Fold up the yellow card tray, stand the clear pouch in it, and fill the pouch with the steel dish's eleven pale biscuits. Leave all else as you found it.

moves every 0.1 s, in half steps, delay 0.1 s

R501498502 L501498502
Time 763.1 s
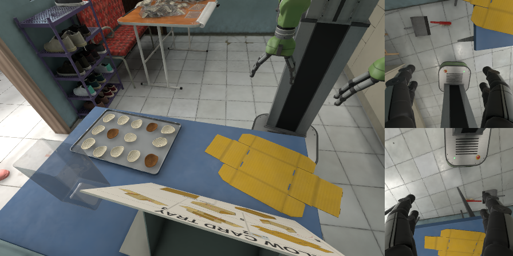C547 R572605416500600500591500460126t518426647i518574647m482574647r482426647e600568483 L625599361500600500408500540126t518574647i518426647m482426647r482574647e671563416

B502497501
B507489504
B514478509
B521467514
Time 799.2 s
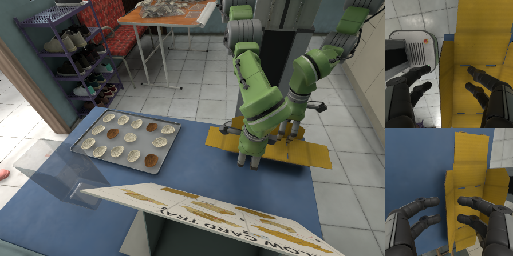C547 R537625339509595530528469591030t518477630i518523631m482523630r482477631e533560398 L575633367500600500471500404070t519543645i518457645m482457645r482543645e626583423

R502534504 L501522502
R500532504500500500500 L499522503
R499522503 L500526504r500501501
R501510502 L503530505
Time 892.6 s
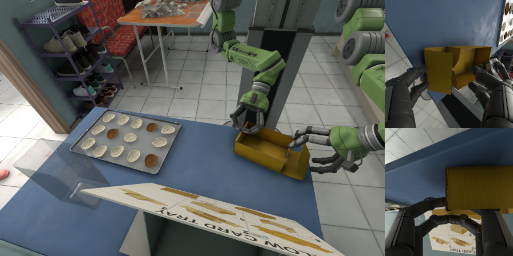C547 R535626360460567437584499446002t518491629i518509630m482505629r482494629e527591469 L577622334449579534434439543083t519550647i518450647m482450647r482550647e623570388

hold
hold
hold
L498508501
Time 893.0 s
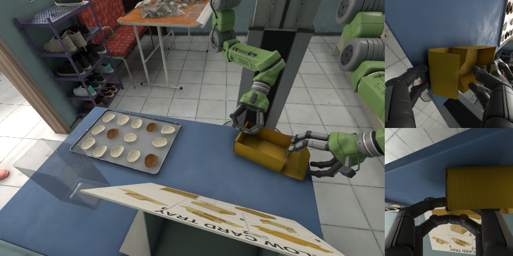C547 R535626360460567437584499446002t518491629i518509630m482505629r482494629e527590469 L577625334449579534435438543083t519550647i518450647m482450647r482550647e623573388

Re499498503 L495512503e499518503
L490510507e497522506
Re499500503 L485502510e496518509
L480496513
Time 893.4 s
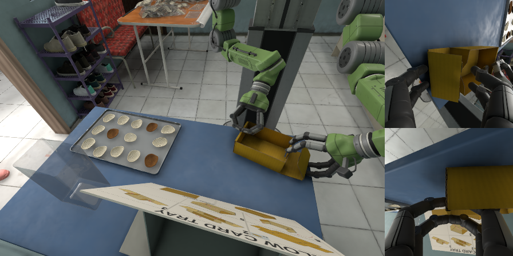C547 R535626360460567437584499446002t518491629i518509630m482505629r482494629e527590469 L576627334449579534434438543083t519550647i518450647m482450647r482550647e623576388

L480488513
L482480514
L483474511498500496500
L480476513497500495500
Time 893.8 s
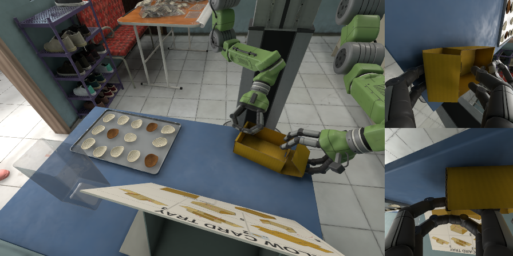C547 R535626360460567437584499446002t518491629i518509630m482505629r482494629e527590469 L573625336449579534434438543084t519550647i518450647m482450647r482550647e622577390

L476480515494500494500
L474486519494500489500
L474490519493500488500
L472496520492500486500
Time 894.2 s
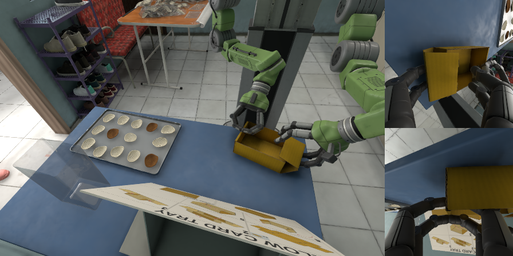C547 R535626360460567437584499446002t518491629i518509630m482505629r482494629e527590469 L568621340453583531431444546084t519550647i518450647m482450647r482550647e620577393

L474500516491500487500
L485500510494500492500
hold
L498500501
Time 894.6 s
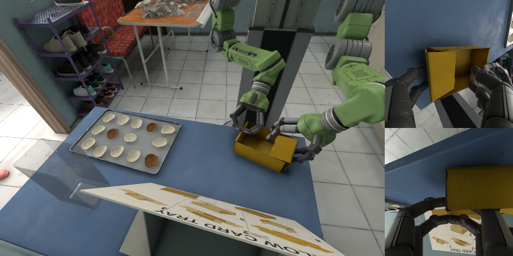C547 R535626361460567437584499446002t518491629i518509630m482505629r482494629e527590469 L564620342460588526426452548084t519550647i518450647m482450647r482550647e618578396

Li500501500
Lt500496500m500503500r500497500
L498502501498500496500t500490494i500501500m500508497r500492496
L498504501496500493500t500489491i500499500m500512492r500488491
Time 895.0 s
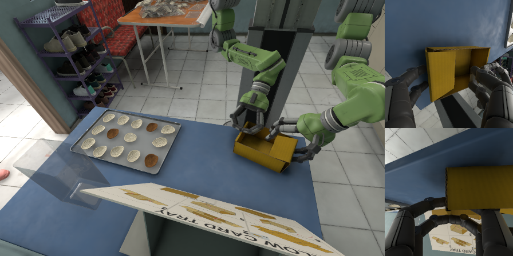C547 R535626360460567437584499446002t518491629i518509630m482505629r482494629e527590469 L564620343460588526426453548083t519549647i518450647m482450647r482549647e618578396

L498506501493500490500t500492492i500499500m500498501r500487487
L498508501492500489500t500495493m500494503r500495493
L497512504491500487500r500496493
L497514504490500485500
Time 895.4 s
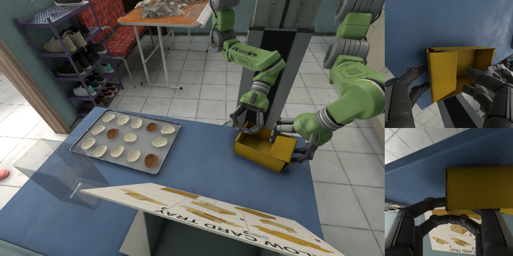C547 R535626361460567437584499446002t518491629i518509630m482505629r482494629e527590469 L564622343465591523424458550072t519537638i518449647m482454644r482535636e617578398

L498514501489500483500r500498496
L498514501488500482500
L498512501487500480500
L500512500487500480500t500500501i500501500
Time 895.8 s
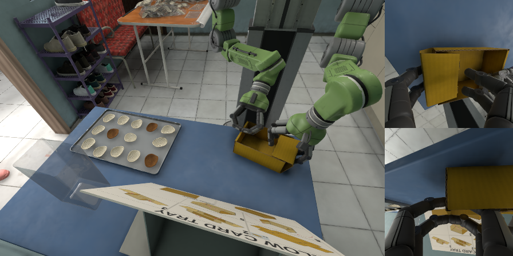C547 R535626361460567437584499446002t518491629i518509630m482505629r482494629e527590469 L564625343477596515420473553070t519535635i518449647m482450646r482532631e615578400

L502510499487500480500t500498505i500512500m500513500r500492498
L502508499487500480500t500489503i500529497m500529497r500483494
L502504499488500482500t500480497i500542491m500543491r500475489
L500502500490500485500t500480494i500540489m500541489r500476488
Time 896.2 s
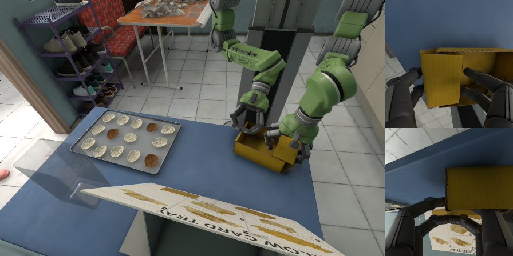C547 R535626361460567437584499446002t518491629i518509630m482505629r482494629e527590469 L565627342492600505417491555059t519532638i518457646m482457646r482528629e612578401

L499500503494500489500t500489496i500535490m500536490
Lt500495496i500523492m500523491r500485494
L494498506t500499493r500495502
Lt500501494r500498504
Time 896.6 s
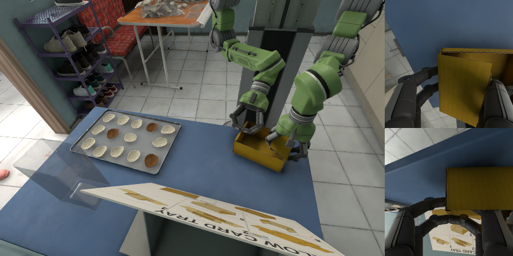C547 R535626361460567437584499445002t518491629i518509630m482505629r482494629e527590470 L566628341501600500416501554017t519513633i518480643m482480643r482508620e611578402

L494498506502502504500t500506500i500510497m500511496r500503504
Lt500507504i500503499m500504499r500503502
Lt500500502i500501500m500502500r500499499
L496498505t500496498i500501500m500501500r500497497
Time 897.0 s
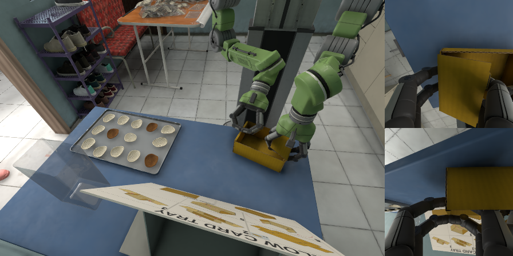C547 R535626361460567437584499445002t518491629i518509630m482505629r482494629e527590470 L566628341500600500416501555023t519518630i518479644m482479644r482511625e611578402

Li500502501m500501501r500498497
Lt500500499i500502501m500501501r500500499
L495498503t500502500i500501501m500501501r500502500
Lt500508501i500494502m500494502r500509503
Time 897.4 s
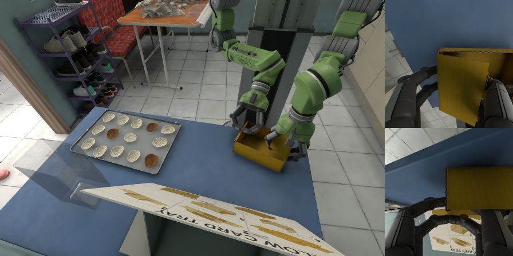C547 R535626361460567437584499446002t518491629i518509630m482505629r482494629e527590469 L565628342500600500417500555023t519514628i518476646m482476646r482510622e611578402

L494496506t500516504i500477502m500477502r500521512
L494494506t500518511i500463500m500463500r500528522
L496492502503500505500t500524517i500457496m500466499r500526519
L500492500507500510500i500478497m500481498r500514510
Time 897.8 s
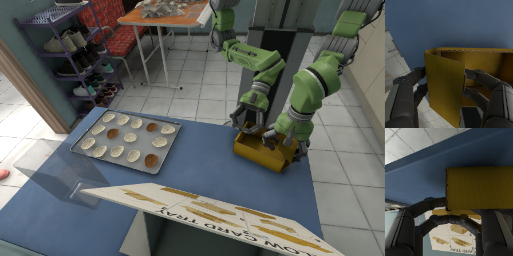C547 R535626361460567437584499446002t518491629i518509630m482505629r482494629e527590469 L564627342500600500417500555060t519530634i518454649m482454649r482529636e611577402

L502490499512500518500i500496499r500508503
L500486500518500525500i500506501r500504501
L502484499520500530500i500506501
L505484497521500532500i500505500
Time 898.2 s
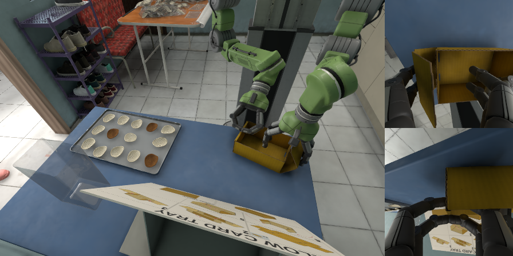C547 R535626361460567437584499446002t518491629i518509630m482505629r482494629e527590469 L564625343488599508417485555096t519547647i518435646m482435647r482545646e613577401

L507486496521500532500r500501500
L508486494520500530500m500502500
L506488494516500526500m500503500
L504492498512500518500m500504500
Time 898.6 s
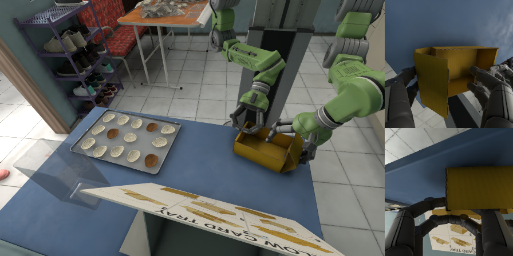C547 R535626361460567437584499446002t518491629i518509630m482505629r482494629e527590469 L564621342466591523424459550092t519547647i518439646m482436647r482546646e617577397

L502496499506500511500m500504499
Li500501500m500504499
Lm500504500
Li500502500
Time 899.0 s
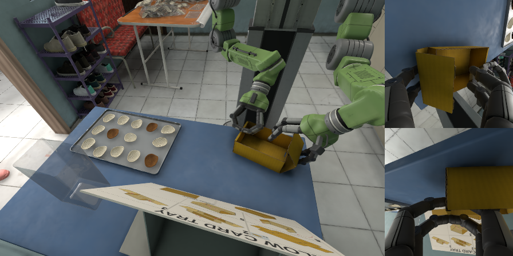C547 R535626361460567437584500446002t518491629i518509630m482505629r482494629e527590469 L565620342458586528428450548092t519547647i518439646m482441646r482547646e618577396

Li500503500
Li500504500m500502500
Li500504500m500502500
Li500504500
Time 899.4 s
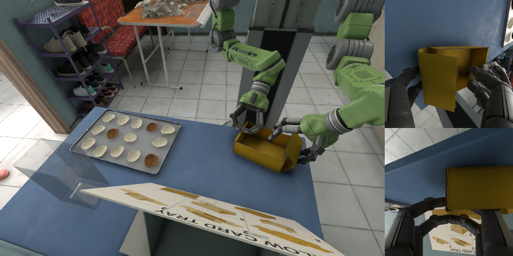C547 R535626361460567437584499446002t518491629i518509630m482505629r482494629e527590469 L565620342458587527428450548089t519547647i518442646m482443646r482547646e618577396

Lm500501500
Lm500499500
Lm500501500
Li500502500m500502500
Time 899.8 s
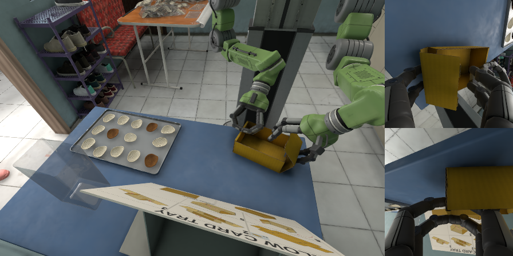C547 R535626361460567437584499446002t518491629i518509630m482505629r482494629e527590469 L565620342458587527428450548087t519547647i518444646m482444646r482547646e618577396

Li500503501m500504500
Lm500504500
Lm500504500
Li500501500
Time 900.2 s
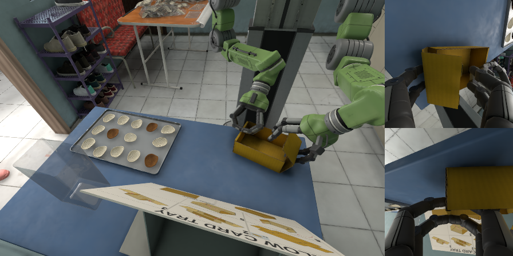C547 R535626361460567437584499446002t518491629i518509630m482505629r482494629e527590469 L565620342458587527428450548085t519547647i518446647m482447646r482547646e618577396

Li500500499
hold
Li500499500
hold
L502494499504500503500t500498499i500506500r500495496
L507484496508500511500t500492493i500512497r500489489
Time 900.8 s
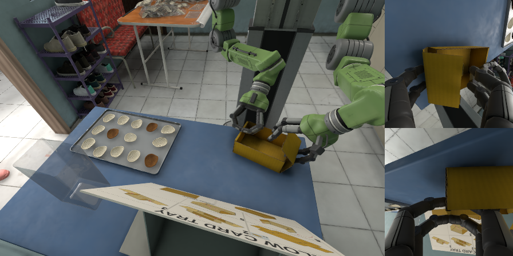C547 R535626361460567437584499446002t518491629i518509630m482505629r482494629e527590469 L565620342458587527428450548085t519547647i518446646m482448646r482547646e618577396

L510476493511500517500t500491491i500512495r500486485
L515470490510500515500t500492491i500498501r500495493
L520472487508500511500t500496494r500497494
L530480480
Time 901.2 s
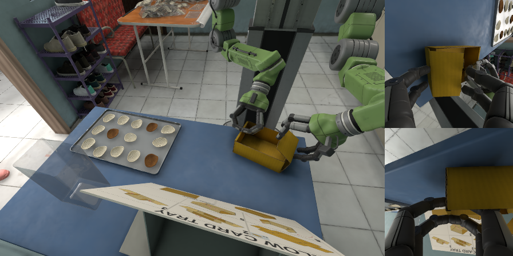C547 R535626361460567437584499446002t518491629i518509630m482505629r482494629e527590469 L566616341451581532432442545066t519538639i518457643m482449646r482533634e620576393

L535490477
L540492474499500498500
L540498474497500495500t500500499
L533504478497500495500
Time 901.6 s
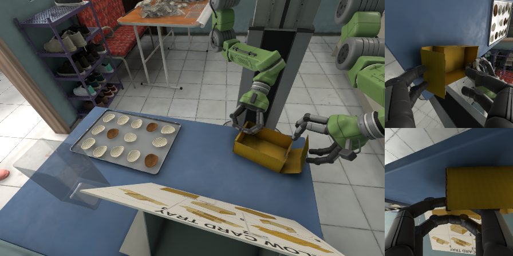C547 R535626361460567437584500446002t518491629i518509630m482505629r482494629e527590469 L574612336448579534434438543070t519535635i518449647m482449646r482532631e622573389

L525510482497500495500t500499501i500503500m500504500r500498499
L517512489497500495500t500495505i500518500m500518500r500489497
L511512492t500501502i500504500m500505500r500500501
L505510497t500501498i500505496m500505495r500503501
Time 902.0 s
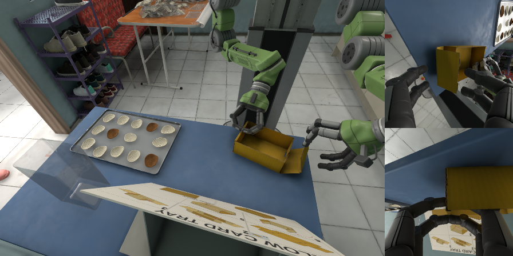C547 R535626361460567437584500446002t518491629i518509630m482505629r482494629e527590469 L580614332451581533432441544064t519534636i518454647m482455646r482529629e623572387

L502506499497500499500i500505488m500506487
Lt500500497i500511485m500510485
Lt500499497i500503493m500503493
Li500503494m500502495
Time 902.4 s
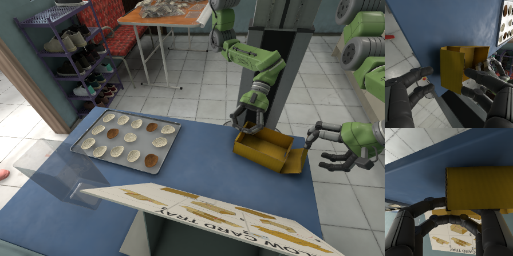C547 R535626361460567437584500446002t518491629i518509630m482505629r482494629e527590469 L581615332452582532432442545053t519534634i518465636m482466635r482531630e624572387

Lt500498498m500501498
Lt500496499i500503499m500503499r500497499
L504506498t500492500i500512496m500513495r500487495
L511518492t500500499i500500499m500500499r500501500
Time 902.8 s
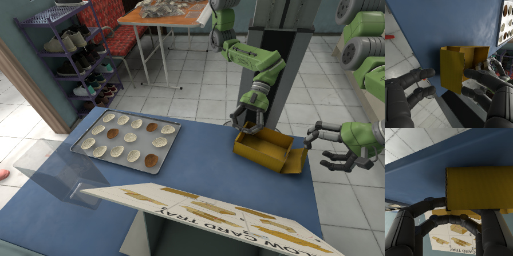C547 R535626361460567437584500446002t518491629i518509630m482505629r482494629e527590469 L580615332452582532432442545048t519532631i518468631m482468631r482531630e624572387

L513530491t500502499m500497500
L504538498i500494501r500507503
L487534509m500497501
L467516522
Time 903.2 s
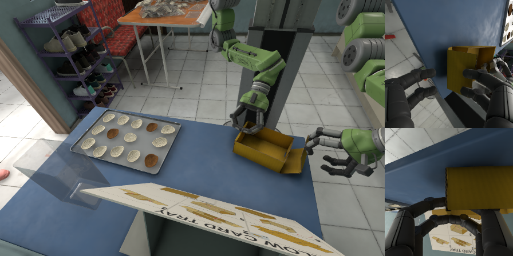C547 R535626361460567437584500446002t518491629i518509630m482505629r482494629e527590469 L582620330452582532432442545045t519531631i518470630m482470630r482530630e624573386

L452502533499500498500
L448500534497500495500
L452504533493500490500
L457508530489500483500
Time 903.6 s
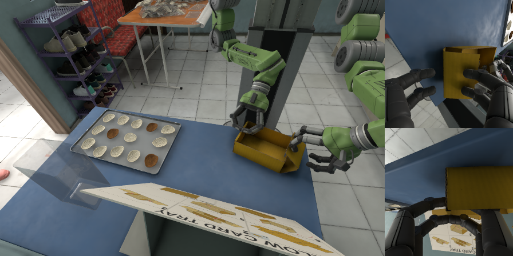C547 R535626361460567437584500446002t518491629i518509630m482505629r482494629e527590469 L574623336453583531431444546047t519532630i518469630m482469630r482531631e621576391

L465510523486500478500
L473512517482500471500
L478512514479500468500
L483510511479500468500
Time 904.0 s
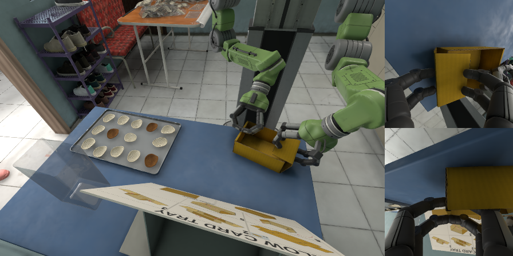C547 R535626361460567437584500446002t518491629i518509630m482505629r482494629e527590469 L567626341467592522423460551047t519531630i518468630m482469630r482531631e617578397

L487508509479500468500
L489504506479500468500
L493502504481500474500
L496502502487500480500
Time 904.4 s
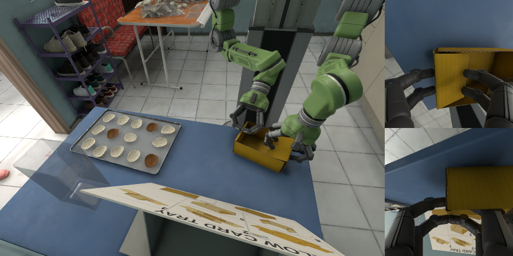C547 R535626361460567437584499446002t518491629i518509630m482505629r482494629e527590469 L564627342490599507417487555047t519531630i518468630m482468631r482531631e613578401

L498502501492500489500
L498500501497500495500
L500500500499500498500
L500500500
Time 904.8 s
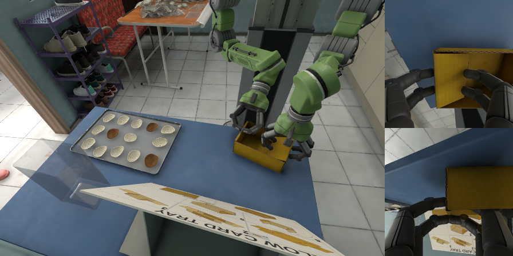C547 R535626361460567437584499446002t518491629i518509630m482505629r482494629e527590469 L564628342499600500416499555047t519531630i518468631m482468631r482531631e611577402

hold
hold
L500504500t500499500i500502500m500502500r500498500
L500508500t500496500i500505500m500505500r500495500
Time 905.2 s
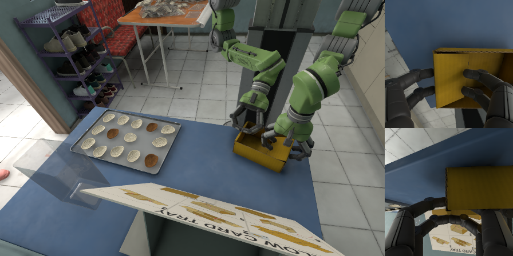C547 R535626361460567437584499446002t518491629i518509630m482505629r482494629e527590469 L564628342500600500417500555047t519531630i518468631m482468631r482531631e611577402

L502516499r500495500
L504520498t500494500i500499500m500499500r500495500
L504522498i500499500m500499500r500495500
L504520498r500495500
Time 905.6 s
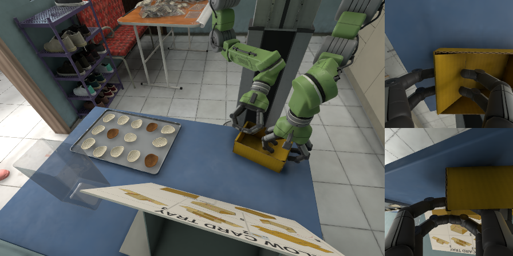C547 R535626361460567437584499446002t518491629i518509630m482505629r482494629e527590469 L565631342500600500416500555040t519527630i518471631m482471631r482527631e611578402

L505518497t500498500r500495500
L505514497t500498500r500499500
L504510495t500498500r500501500
L507508496t500498500
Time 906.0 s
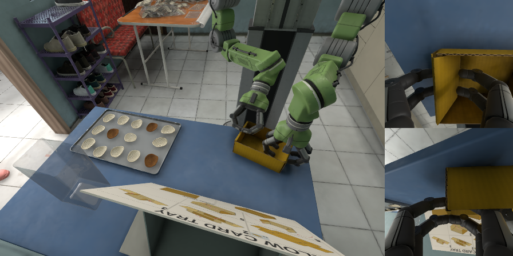C547 R535626361460567437584499446002t518491629i518509630m482505629r482494629e527590469 L565634341500600500417499555037t519523631i518470631m482470631r482522631e612579402

L507506496
L507504496t500501499i500504499m500504499r500496498
L505502497t500500498i500506498m500506498r500493497
L505502497t500499499m500506498r500494498
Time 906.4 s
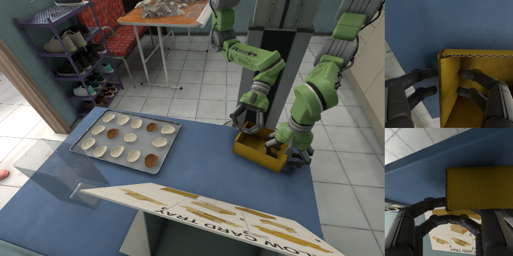C547 R535626361460567437584499446002t518491629i518509630m482505629r482494629e527590469 L567635341500600500417500555035t519523630i518472630m482472630r482522630e612580402

L504500495i500504499m500504499r500495499
L504500495t500498500i500503500m500503500r500496499
Lt500497500i500504500m500504500r500495499
Lt500496499i500505499m500505499r500494498
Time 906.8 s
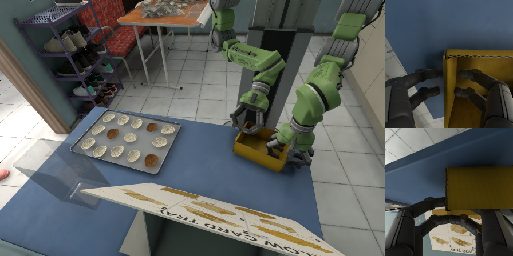C547 R535626361460567437584499446002t518491629i518509630m482505629r482494629e527590469 L568636340500600500417500555028t519521629i518477629m482477629r482517629e612580402

Lt500495499i500506499m500505499r500493498
Lt500495499i500506498m500506498r500493498
L500506500t500495499i500506498m500506498r500493498
L500512500t500495498i500506498m500506498r500493497
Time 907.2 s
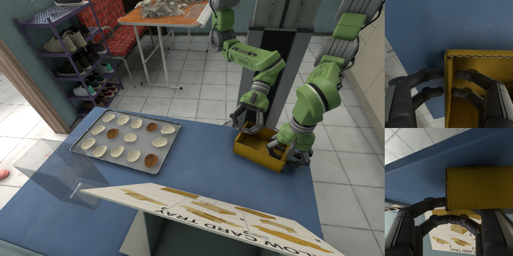C547 R535626361460567437584499446002t518491629i518509630m482505629r482494629e527590469 L568636340500600500417500555016t519515628i518484627m482484627r482511628e612580402

L500514500t500495499i500506499m500506499r500492498
L500512500t500495499i500506499m500506499r500493498
Lt500495499i500507498m500507498r500492498
L501508502t500496499i500507498m500507498r500491497
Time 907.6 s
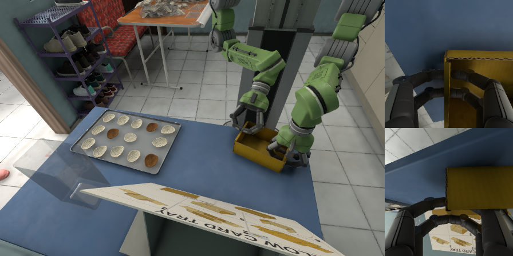C547 R535626361460566437584499446002t518491629i518509630m482505629r482494629e527590469 L568637340499600500416500555005t519509627i518488626m482488626r482507626e612580402

Lt500497499i500508497m500508497r500490496
Lm500509497
L501508502i500506498m500507498r500492497
L503502501t500500499i500502499m500502499r500497499
L503496501t500501500i500499500m500499500r500500499
L503492501t500501500m500498500r500501500
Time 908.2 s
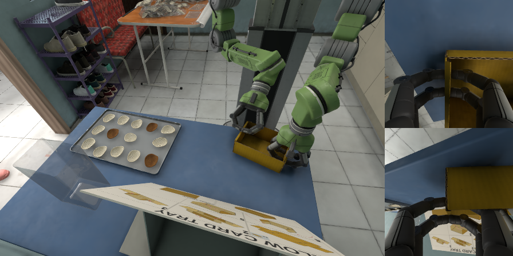C547 R535626361460567437584499446002t518491629i518509630m482505629r482494629e527590469 L568637340500600500416500555003t519508627i518488627m482488627r482507627e612580402

L502488499498500501500t500502500i500498500m500498500r500502500
L502486499486496508500t500503500i500497500m500497500r500502500
L503482501474492514500t500508500i500493500m500494500r500508500
L504482503467490515500t500511502i500493502m500493502r500512501
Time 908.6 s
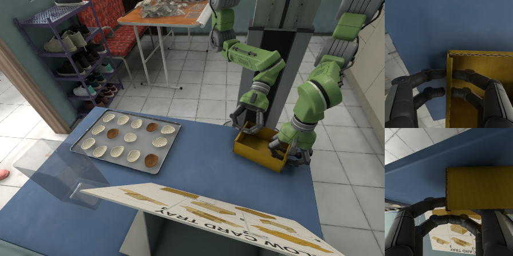C547 R535626361460567437584499446002t518491629i518509630m482505629r482494629e527590469 L568635339496600494415500553010t519511628i518485627m482485627r482510628e614581404

L503482501466490516500t500510503i500495503m500495503r500512502
L501484502465492519500t500505502r500510502
L500484500465492519500t500501501r500506502
L501484502466490518500
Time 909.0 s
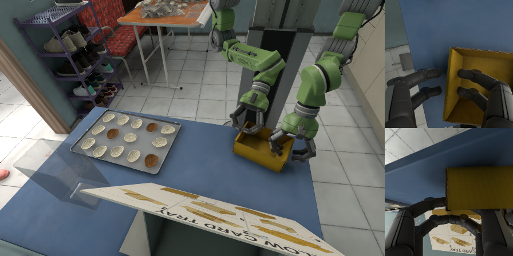C547 R535626361460567437584499446002t518491629i518509630m482505629r482494629e527590469 L568631339485594469412502547026t519522630i518479630m482479630r482524630e622586417

L500484500466490518500r500501501
L502486499466490516500r500499501
L502486499464490517500r500498500
L500486500464490517500r500497500
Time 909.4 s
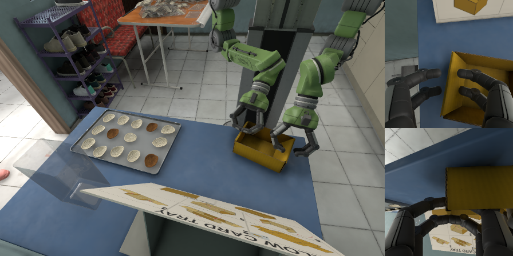C547 R535626361460567437584499446002t518491629i518509630m482505629r482494629e527590469 L568627339479583449409502541026t519521630i518479630m482479630r482526631e631588428

L500486500468492517500r500496500
L500492500479494511500r500496499
Lr500496499
hold
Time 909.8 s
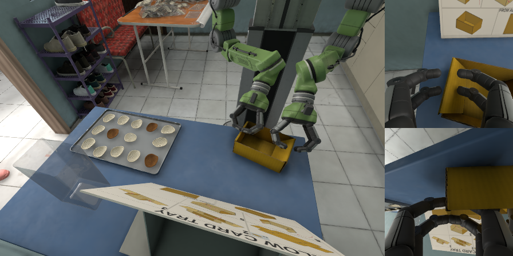C547 R535626361460566437584499446002t518491629i518509630m482505629r482494629e527590469 L568624338474567431406499535026t519521630i518479630m482479630r482523631e638589436

Lr500497499
Lr500497499
Lr500497499
hold
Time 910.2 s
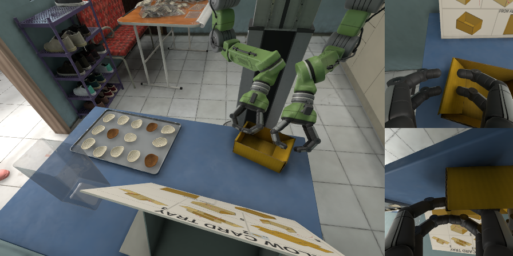C547 R535626361460566437584499446002t518491629i518509630m482505629r482494629e527590469 L568624338474567430406500535026t519521630i518479630m482479630r482522631e639589436

L501502497r500497499
hold
hold
hold
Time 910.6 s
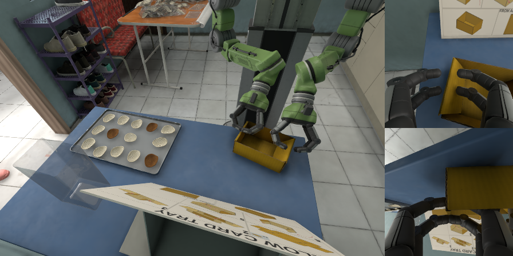C547 R535626361460566437584499446002t518491629i518509630m482505629r482494629e527590469 L568624338474567430406500535026t519521630i518479630m482479630r482521631e638589436

hold
Lt500495501i500504501m500504501r500499500
Lt500495500
Li500505500m500505500r500499500
Lt500497500i500505500m500505500r500499500
Li500505500m500504500r500499500
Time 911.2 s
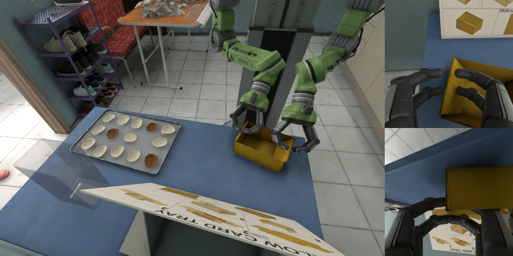C547 R535626361460566437584499446002t518491629i518509630m482505629r482494629e527590469 L568624338474567430406500535018t519516631i518483631m482483631r482521631e638589436

Lt500498500i500503500m500503500r500499500
Lt500501499i500502499m500503499r500497499
Lt500499498i500505497m500506497r500493497
Lt500497498i500507496m500508496r500491496
